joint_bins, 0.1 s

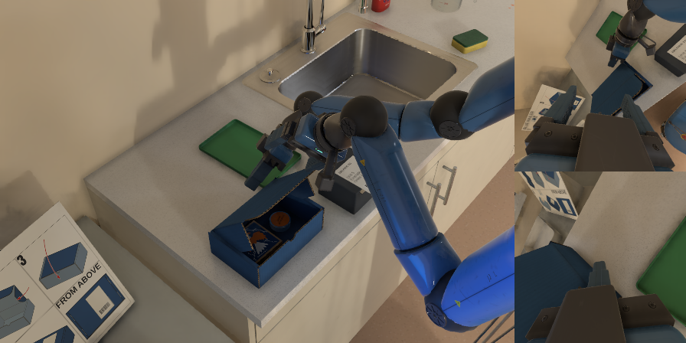R joints -2 32 49 44 -62 -39, 690 -59 70, 35 63 -69, 53 -75 -41, 0. L joints -27 13 122 -9 -94 -51, 551 13 287, 65 -16 -74, -75 -33 -58, 85. Torso joints 845. Base. Camera 189 737 1049, 37 -60 -71, -87 -49 -3

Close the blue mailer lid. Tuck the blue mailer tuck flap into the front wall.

128 128 127 128 129 127 0 128 128 128 128 129 128 230 128 128 128 128
